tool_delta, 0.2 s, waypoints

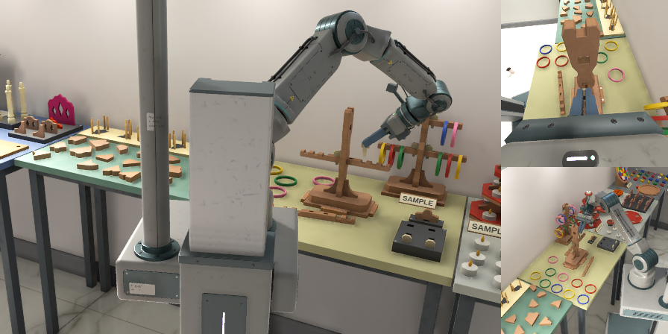R 353 480 1483, -67 69 29, 40 0 92, 4. Base. Camera 692, 1 36 93, 100 -4 0

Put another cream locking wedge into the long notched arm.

R502504507500501500496 B500500500
